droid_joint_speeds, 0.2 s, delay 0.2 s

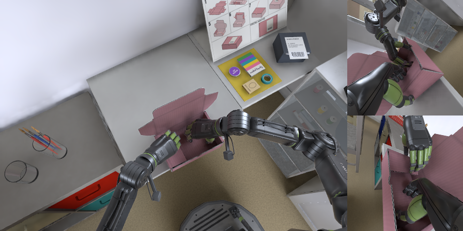R joints 42 35 -49 107 55 -70 1, 473 -82 18, 1 0 -100, 63 78 1, 50, tips 15 14 124, 21 79 126, 4 79 126, -13 80 121, -27 82 109. L joints 51 38 -58 103 73 -49 -50, 510 46 56, 47 -15 -87, 4 99 -15, 56, tips 15 -13 124, 21 -88 125, 4 -80 126, -12 -80 122, -27 -82 109. Torso joints 388. Base. Camera 286 116 903, 34 -17 -92, -49 -87 -2

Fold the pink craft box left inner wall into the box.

[0.00, 0.00, 0.00, 0.00, 0.01, 0.00, -0.01, 0.51, -0.001, 0.005, 0.000, 0.000, 0.000, 0.000, 0.000, 0.000, 0.000, 0.000, 0.000, 0.000, 0.000, 0.000, 0.000, 0.20, -0.18, -0.14, -0.22, 0.01, -0.40, 0.10, 0.87, 0.001, -0.020, -0.007, 0.000, 0.024, -0.004, 0.000, 0.018, -0.001, 0.000, 0.016, 0.000, 0.000, 0.013, 0.000, 0.000, 0.000, 0.000, 0.00]
